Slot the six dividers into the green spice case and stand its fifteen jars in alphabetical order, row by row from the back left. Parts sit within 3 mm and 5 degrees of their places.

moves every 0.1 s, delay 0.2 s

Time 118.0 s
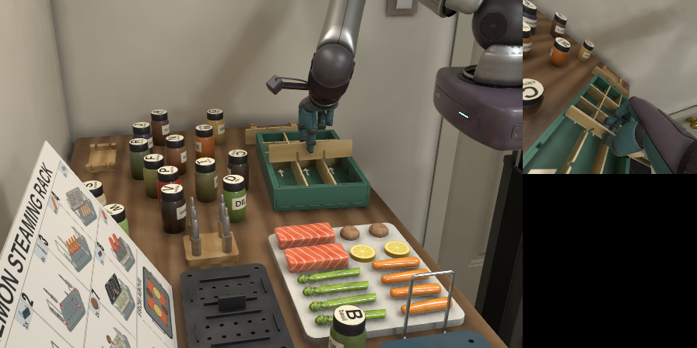C525 R526616533503600505488496599000t515537624i524552625m506552625r490542556l478542551e553518574

R502505500500500504500
R503504500
hold
hold
hold
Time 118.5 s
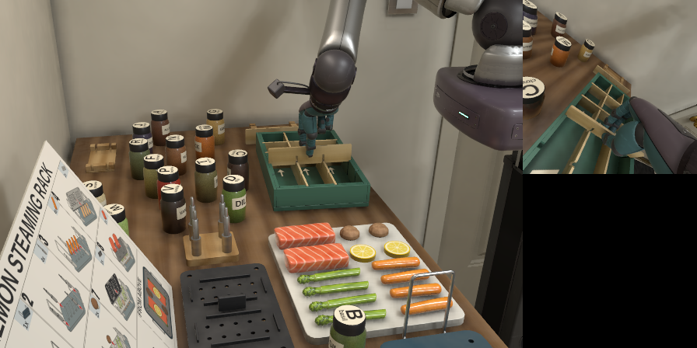C525 R526618533500600505488495599000t515537624i524552625m506552625r490542556l478542551e552519574

R501502500500500501500
R501504500t501512496i498494497r500501499
R501507500
R501509500
R501511500
R501512500
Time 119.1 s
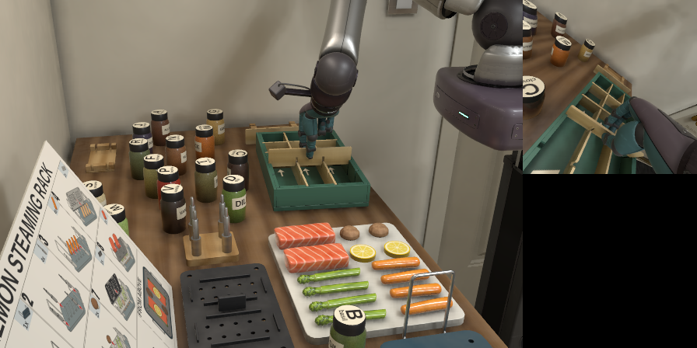C525 R527620533499600505488495599000t515538624i523552625m506552625r490543556l478542551e551521573

R501512500
R501511500e496511501
R501511500
R501511500
hold
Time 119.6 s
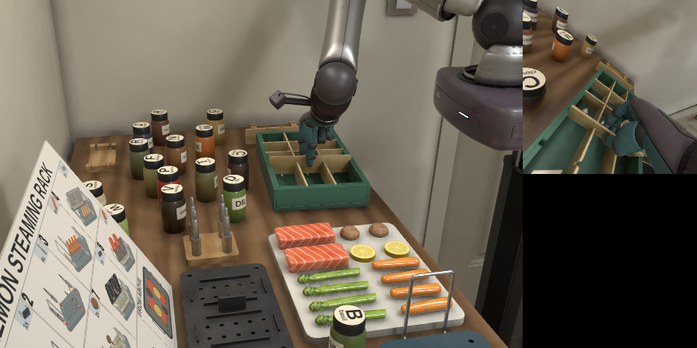C525 R527625533499600504488495599000t515538624i523552625m506552625r490543556l478542551e550524573

hold
R501501500
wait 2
R501501500t501506498i499497499m500497499
Rt501500500i500500501m500499500
R501500500t500498500i500502500m500502500
R501495500t500496500i500504500m500504500
R501483500t500490500i501514501m500514500r500499502l500499501
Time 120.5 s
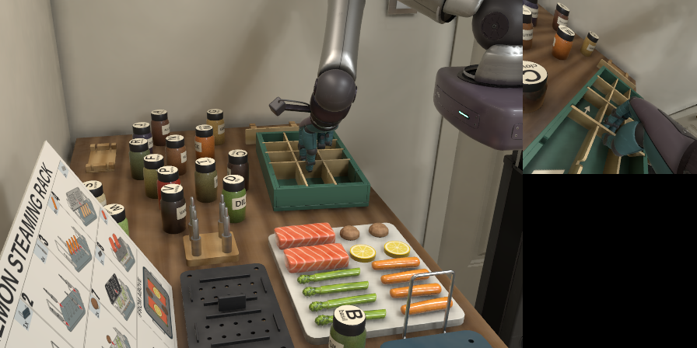C525 R526627533499600505488495599001t515536624i523553626m506553625r490543556l478542551e549526573

R500471503t500490500i500512500r500497503l501497503
R497463516t500495500r500498506l501498505e526470513
R493462532r500499504e538467521
R489472549500499500500i500501500l500500502e545472526
R487485560501498500500r500500502l500501503e546479527
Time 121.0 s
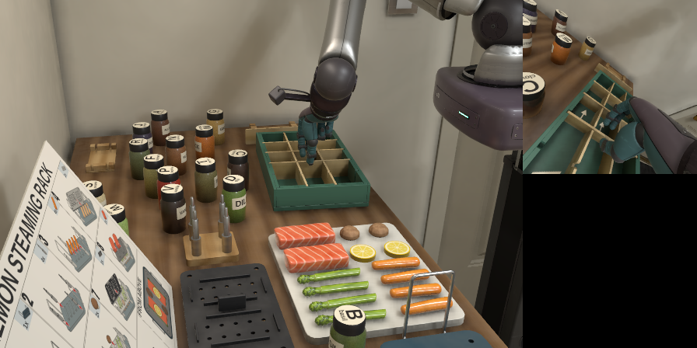C525 R526619535499600505488495599024t515527624i523565625m506566625r490540560l479539555e555518576

R485497567e543487525
R485504569502498501500r500500502l500500503e539493523
R485506570502498501500r500500502e535497520
R485508570r500500502e531500518
R485509569501498500500r500500502e527503516
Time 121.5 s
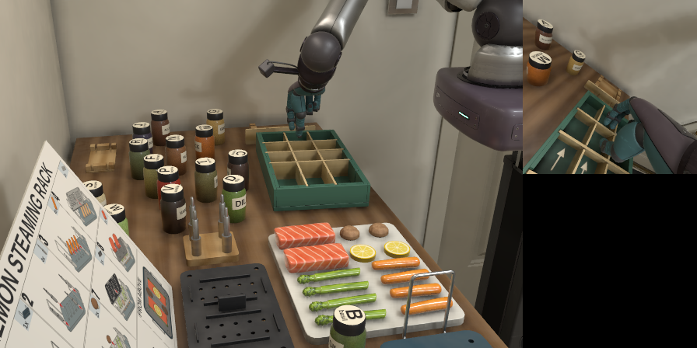C525 R520614559499600505486495599024t515527624i523566625m506567625r490540563l478540559e572512586

R485511567501498500500e522506514
R488514555e515510512
R491516542
R495512525
hold
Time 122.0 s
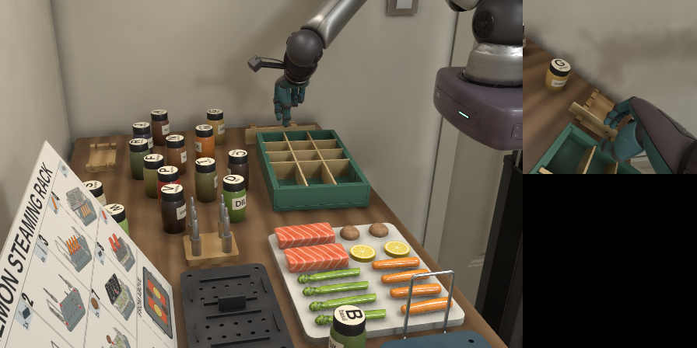C525 R514619585499600506483494598024t515527624i523566625m506567625r490540566l478539559e580515591

hold
hold
hold
hold
hold
hold
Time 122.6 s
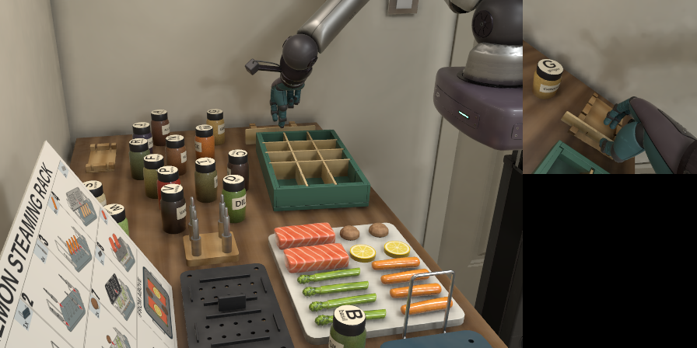C525 R513622590499600507483493598024t515527624i523566625m506567625r490540566l478539559e581516592

R501499498
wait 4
R501505499t500504500i500496500m500495500
R501511499
R501516499i500495500m500495500
R501517499t500503500i500495500m500495500
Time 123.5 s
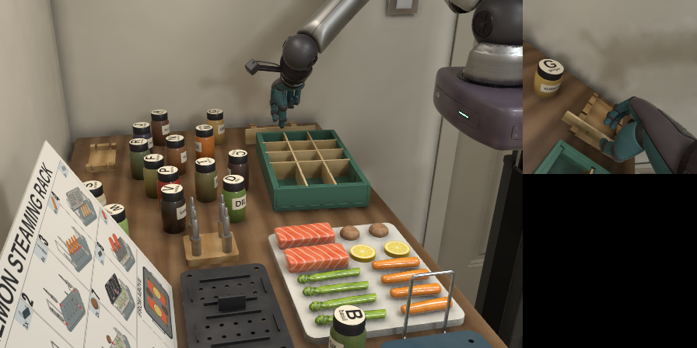C525 R513622589499600507483493598020t515529624i524564625m506564625r490540566l478539559e580517592

R501514499t500503500i500495500m500495500
R501509499t500503500i500495500m500495500
Rt500503500i500495500m500494500
Rt500503500i500495500m500494500
R501500500t500503501i500495500m500495500
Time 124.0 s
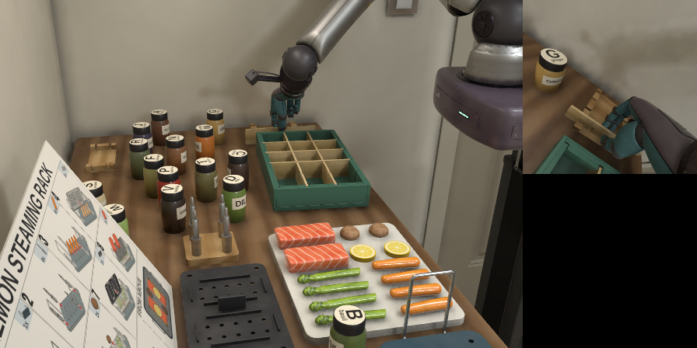C525 R513628589499600507483493598008t515534624i524557625m506557626r490540566l478539559e578520592

Rt500504501i500496500m500499500
Rt500502499i500499499m500498499
Rt500507497i499497498m500496497r500500499l501500499
R502497499t501511495i498495497m499493496r500500497l501500497
R501485499t501512496e507492500
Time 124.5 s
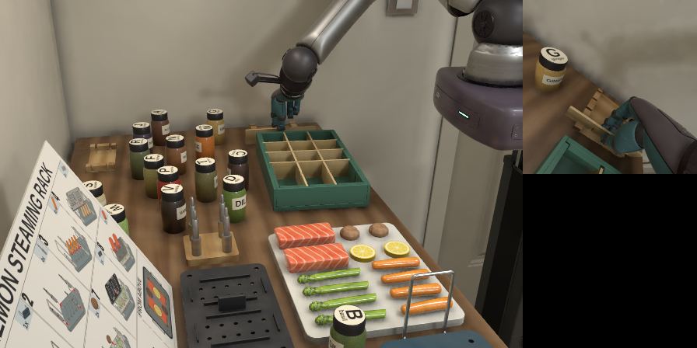C525 R513628589499600507483493598002t515536625i524552626m507552626r490540566l478539559e578520592

R502471497t501512496i499495498r500500497e511482497
R504457487r500500497l501500498e513471493
R507451472l501501498e509466488
R511458454500501500500r500500497l500501498e499471485
R514471440e487481484
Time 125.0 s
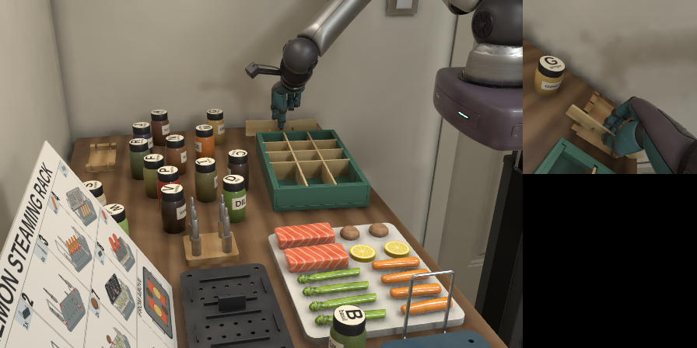C525 R513620587499600507483493598000t515537624i524552625m506551625r490540561l479540555e581513591

R517486431500502500500m500494498r500501497l500500498e475492483
R517495428e466500481
R517500427500502500500l500501498e459506479
R518502426r499501499e454511475
R518503426e451515471
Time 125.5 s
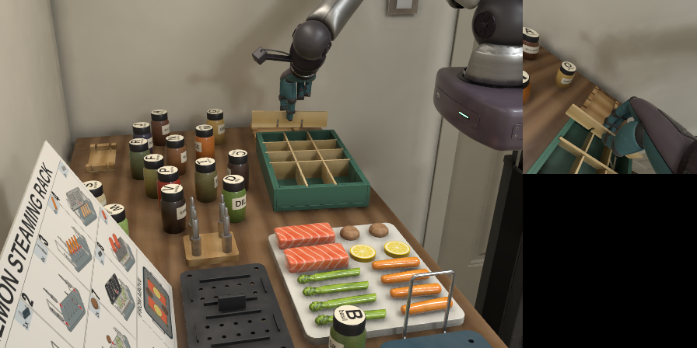C525 R518611563498600507485493599000t515537624i524552625m507551626r490541558l479540553e572509584

R518503426500501500500e450516468
R518503426500502500500r500501499e448519463
R517503428e450511453
R515503437e457502450
R513502450500501499500
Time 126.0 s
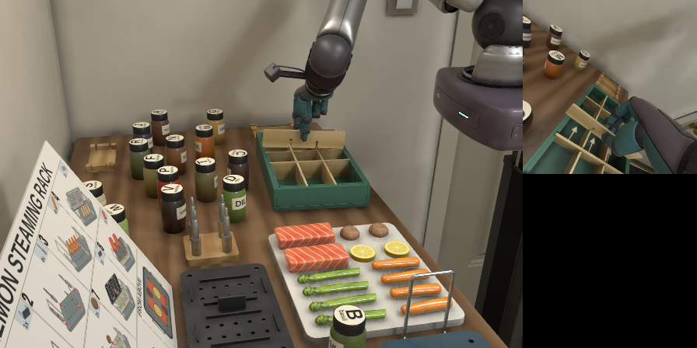C525 R525612534498600507487493599000t515537624i524552625m507551626r490542556l478541552e552515571

R509500468
hold
hold
hold
R501500500
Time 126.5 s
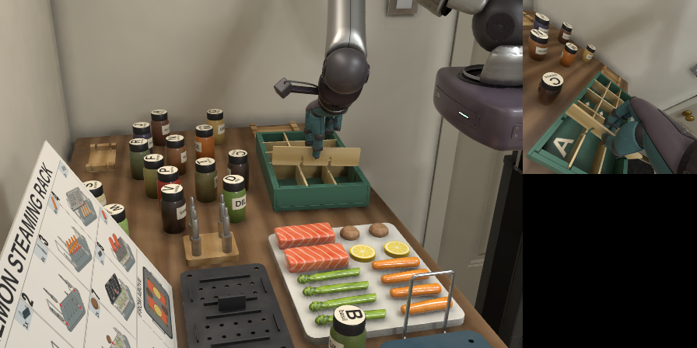C525 R528613518499600508488492599000t515537624i524552625m507551626r490542556l478541551e544515559

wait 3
R501500501
hold
R501500501
hold
hold
R500503502499498496500
R499506503499497491500
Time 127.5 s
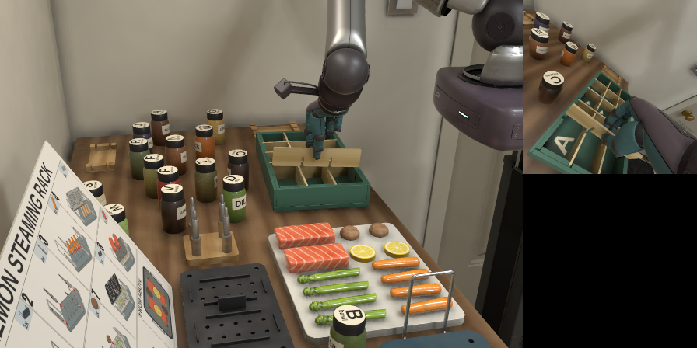C525 R529613518499600507488493599000t515537624i524552625m507551626r490542556l478541551e544515559

R498507503
R499505502t502512496m499494497r500501499
R500506501500499497500
R500507500
R500506500500500498500
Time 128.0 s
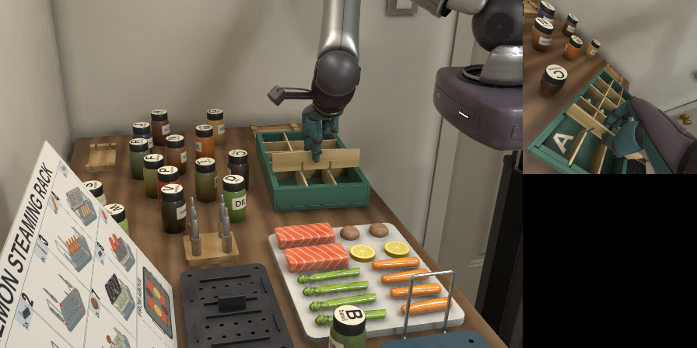C525 R528615519507600507485495599000t516537624i524552625m506551626r490543556l478541551e543516560

R499505500
R500505500500500502500
R502505500499500504500
R503504500499500504500
hold
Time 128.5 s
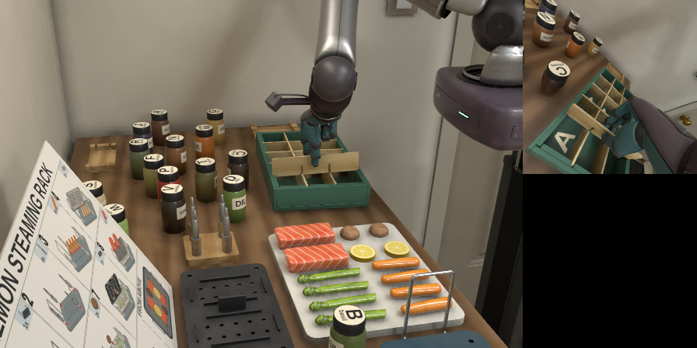C525 R528618519507600506485495599000t516537624i524552625m506551626r490543556l478541551e542518560

hold
R501500500500500501500
hold
hold
R501502500500500501500
R501504501500500502500
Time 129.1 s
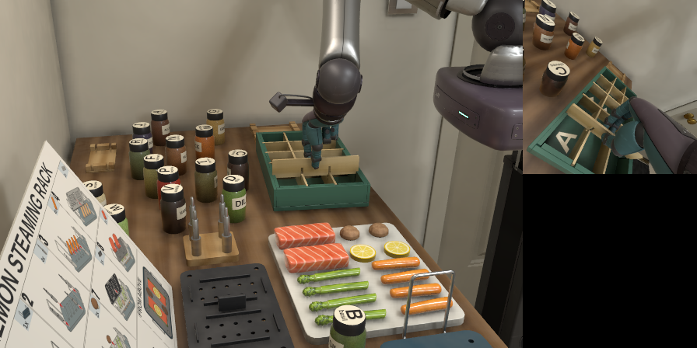C525 R528618519505600506485495599000t516537624i524552625m506551626r490543556l478541551e542518560

R501507501
R501509500
R501511500
R501511500t501513496i499496499
R501511500
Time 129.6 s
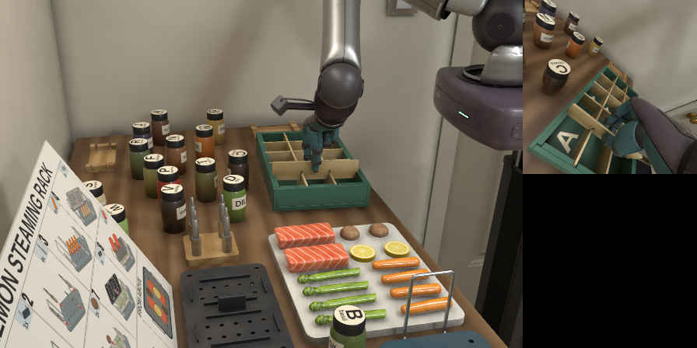C525 R528621519503600506485495599000t515537624i524552625m506551626r490543556l478541551e541520559

R500511500e496511500
R501511500
R501511501
R501508501
hold
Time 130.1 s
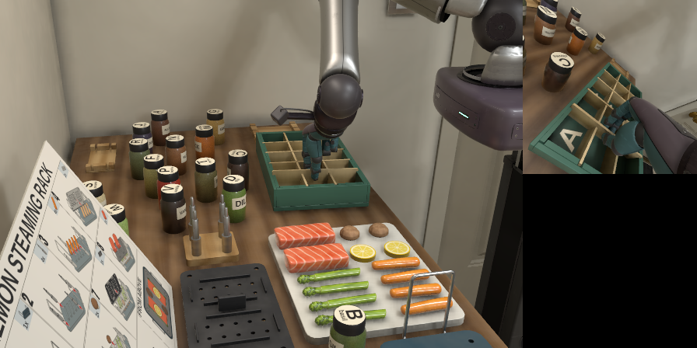C525 R528626519503600506485495599000t515537624i524552625m506551626r490543556l478541551e540524559

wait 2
R501502500t501506498i499498499m500497498
Rt501500500i500500501m500500501
R501500500t500498500i500502500m500502500
R501495500t500496500i500505500m500504500
R501483500t500490500i500511499m500515500r500499502l500499502
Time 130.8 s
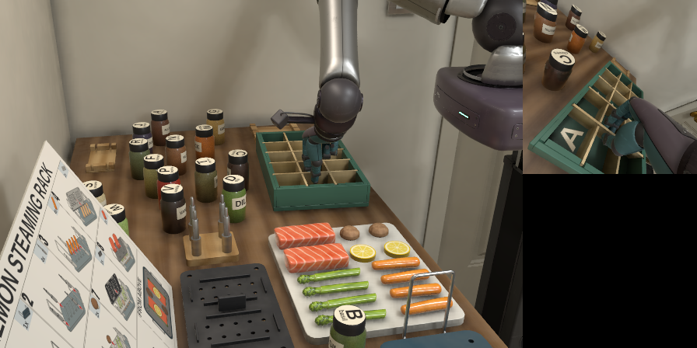C525 R528627519503600506485495599002t516536624i524553626m506552626r490543556l478541551e539525558

R499470502t500478500i500521499m500523499r500496503l500499504
R490459509500499500500t500478500i500521499m500521499r500498506l500499503e520470512
R478455518500497500500t500486500i500518500m500516500r500499504l501499505e527466518
R465461529499494500500i500510500r500500503e531470523
R455471537499491500500m500504500r500500502l501499504e531476524
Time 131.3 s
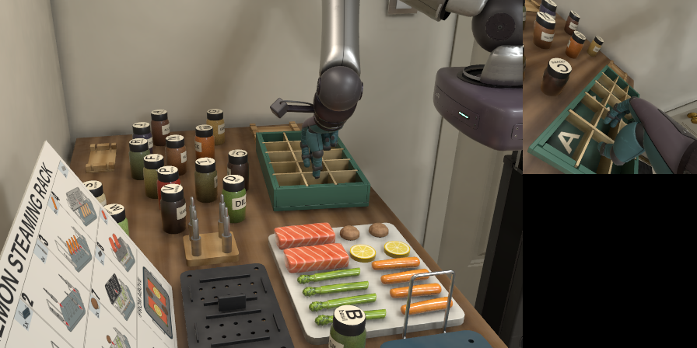C525 R526618520503600506485495599046t515514624i524575625m506576625r490540560l478540555e544516561

R449482542499488500500r500500502l500500502e528485524
R446489544499487501500r500500502e524492522
R445493544499486501500r500500502e519497520
R444496545499486501500r500500502e515502518
R444498545499486501500e512506516
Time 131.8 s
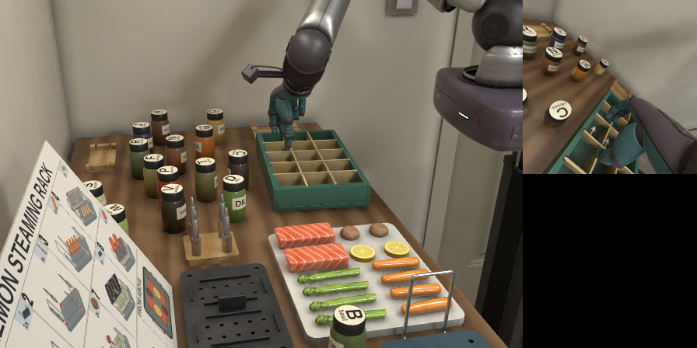C525 R508609534503600504472496596056t515511624i524582626m506582625r490540564l478539559e555510571

R444500545499486501500e509509515
R444500545499486501500e506512513
R444500545499486501500e503514512
R444500545499487501500e501516510
R444500545498487501500e498520509
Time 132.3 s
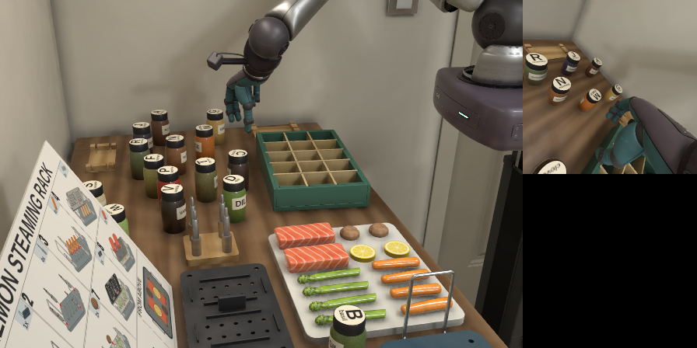C525 R485608552502600503454498589056t515511624i524582626m506582625r490540566l478539559e559513576

R444500545498487501500
R444500545499486501500
R444501544499486502500
R444501544499487502500
R444503543499490502500
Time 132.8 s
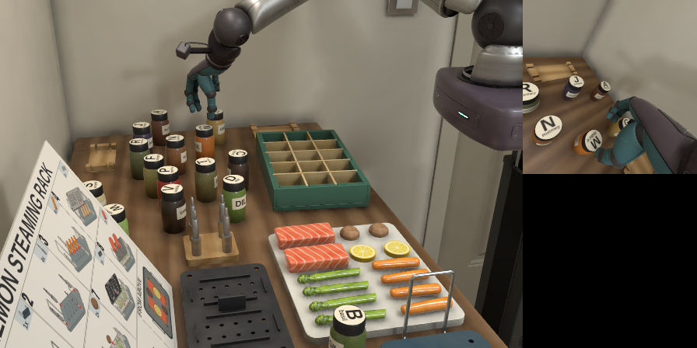C525 R463608570501600501439500579056t515511624i524582626m506582625r490540566l478539559e557521579

R445505542499493501500
R454508535
R465511527500498501500
R479509515
hold
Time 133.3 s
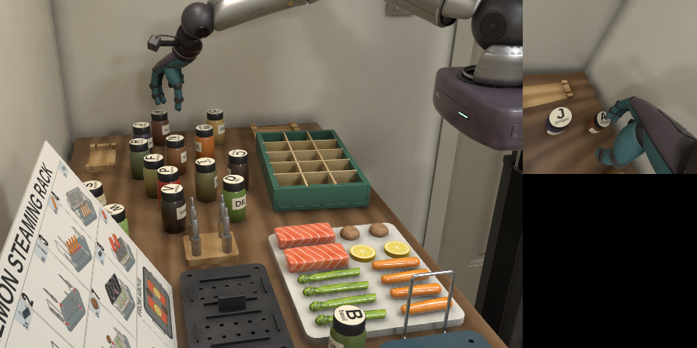C525 R441609587501600500430501571056t515511624i524582626m506582625r490540566l478539559e547535574

hold
hold
hold
hold
hold
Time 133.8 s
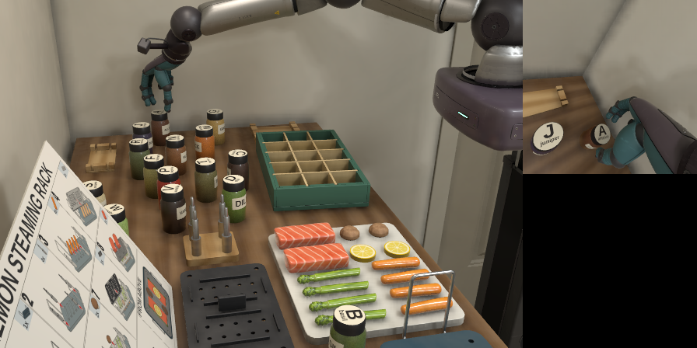C525 R437612589500600500430500571056t515511624i524582626m506582625r490540566l478539559e545538572

hold
R501499498
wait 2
R500506500t500505500i500495500m500495500
R499513501
R499518501t500505500i500495500m500495500
R499517500t500504500i500494500m500495500
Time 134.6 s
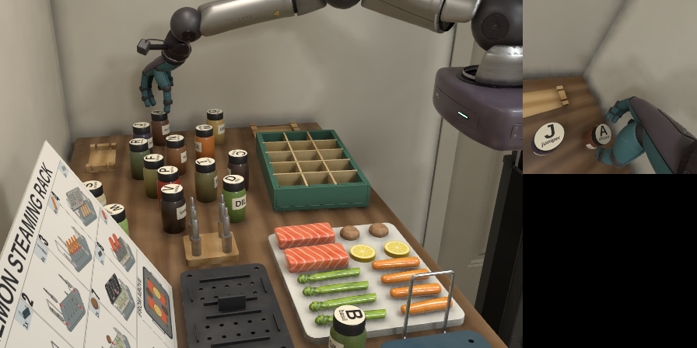C525 R437613589500600500430500571049t515515624i524578626m506579625r490540566l478539559e545539572

R500512499t500504500i500494500m500495500
R501507499t499504500i500494500m500495500
Rt499504500i500494500m500495500
Rt499500500i500494500m500495500
Rt500502499i500498499m500499499
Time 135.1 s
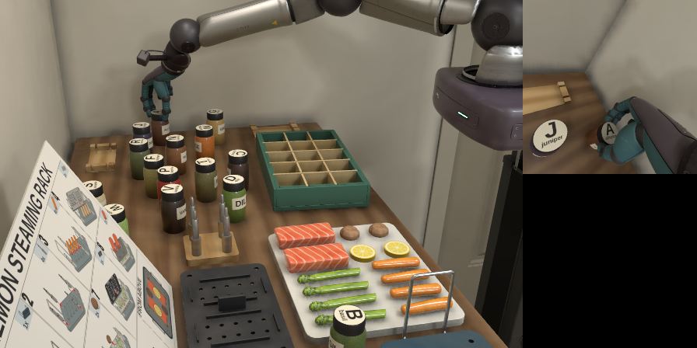C525 R436618589500600500430500571037t515519625i524570626m506572625r490540566l478539559e544542571

Rt501510499i499497499m500497499r500500499l500500499
Rt502517497i499495498m500495498r500500497l501500497
Rt502518496i499493498m500493498
R501497500i499491498m500492498r500500497
R502487499r500500497l500500498
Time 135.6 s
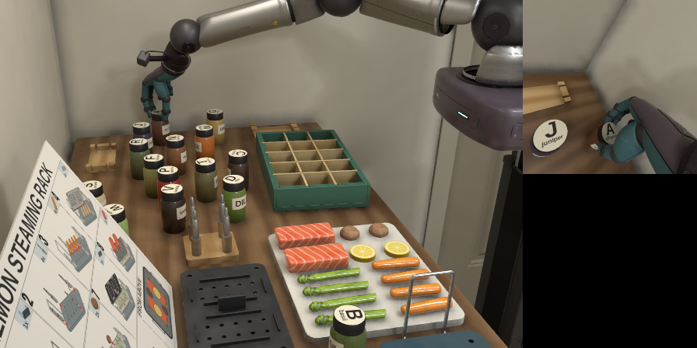C525 R437618589500600500430500571034t515521624i524569625m507571625r490540563l479539557e544542571

R504473497t501516497l500500498
R510456490r500500497l500501498
R518446482e517462512
R528446472r500501497l500501498
R536453464
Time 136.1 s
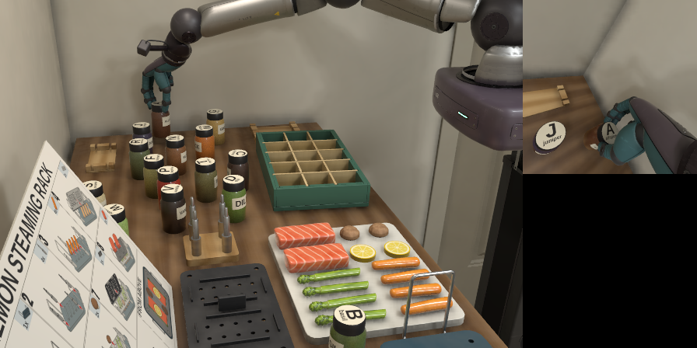C525 R439608587500600500430500571034t515521624i524569625m507571625r490540559l479540554e547535573

R543465458
R547475453r499501499l500501498
R550484450
R552490448
R552494448r500501499e519472500
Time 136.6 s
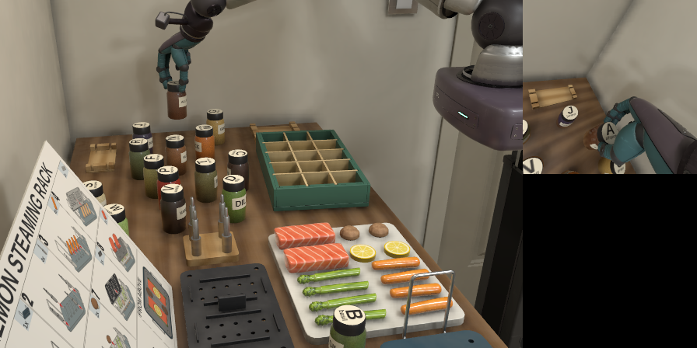C525 R454594571499600500430499571034t515521624i524569625m507571625r490541557l478542551e558517578

R553496448e517475499
R552497448e514478497
R552497448
R552497448
R552497447
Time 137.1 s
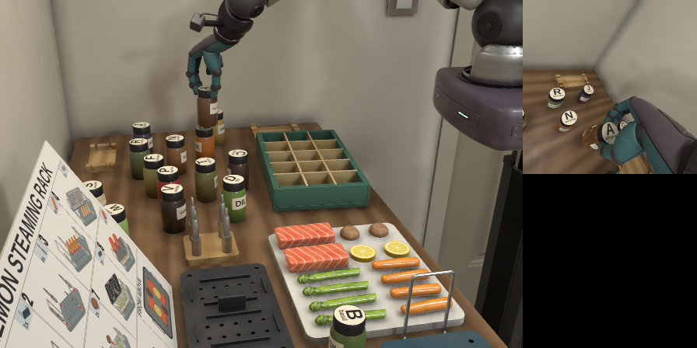C525 R474592551499600500430499571034t515521624i524569625m507571625r490542556l478542551e565506577

R552497447e503482488
R552497448e501484487
R551497448e497486485
R551497449e494486482
R551497449e492487480
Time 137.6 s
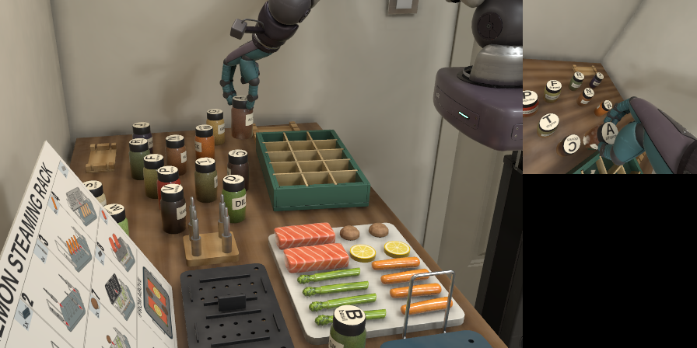C525 R494591530499600500430500571034t515521624i524569625m507571625r490542556l478542551e567498572

R550497450e489489478
R543497457
R535498466
R522498479
hold
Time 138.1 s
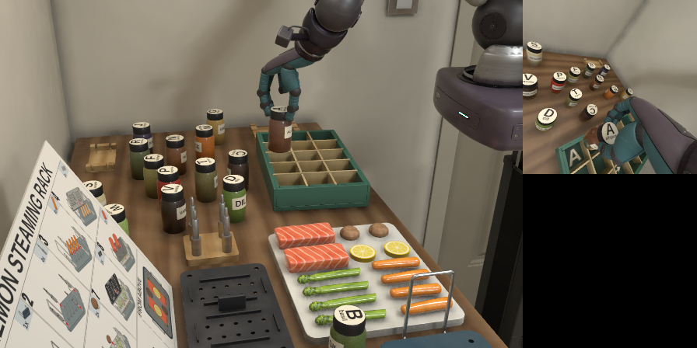C525 R512590512499600500430499571034t515521624i524569625m507571625r490542556l478542551e563494564

hold
hold
hold
R502510498501500499500
R502522497
R501538497e472524492
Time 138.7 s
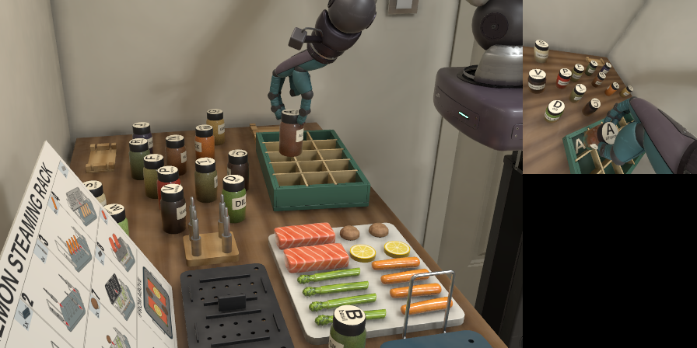C525 R515590509500600500430500571034t515521624i524569625m507571625r490542556l478542551e562493562

R501548498501500499500e467532493
R501551499e467535493
R502547500501500500500e471532492
R502536500e478526494
R502525500
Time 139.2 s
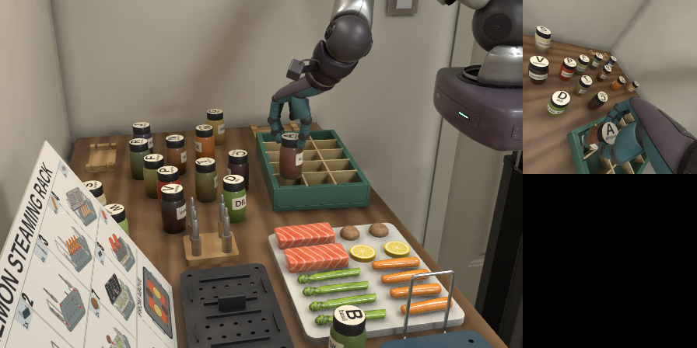C525 R515606508502600501430500571034t515521624i524569625m507571625r490542556l478542551e550505559

R501513500
R501506501
hold
hold
hold
